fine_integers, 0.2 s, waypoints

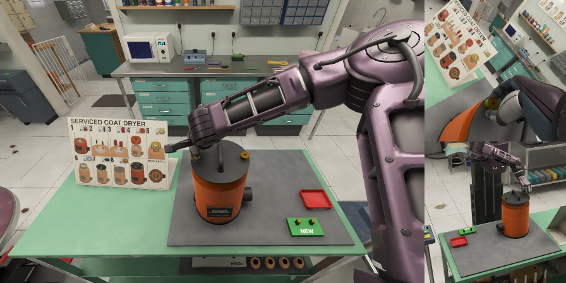R 493 11 280, 0 0 -100, 98 20 0, 19, tips 12 24 104, 20 56 105, 4 54 104, -8 34 51, -17 33 45. Base. Camera 135 -10 653, 75 -6 -66, -8 -100 0
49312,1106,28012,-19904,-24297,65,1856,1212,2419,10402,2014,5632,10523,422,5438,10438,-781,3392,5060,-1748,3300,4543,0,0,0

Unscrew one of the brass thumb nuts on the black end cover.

49282,1205,28061,-14051,-28078,84,361,1513,4777,9510,1856,4352,10130,430,4565,10075,-836,3398,4951,-1746,3299,4372,-10,7,-3
